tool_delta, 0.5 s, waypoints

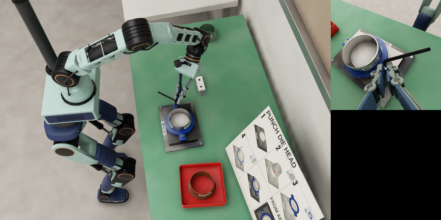R -54 1365 908, -36 77 -54, -83 1 56, 5. Base. Camera 1446, -7 85 53, 100 8 0

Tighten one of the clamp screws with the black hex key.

R497498503497499500495 B500500500
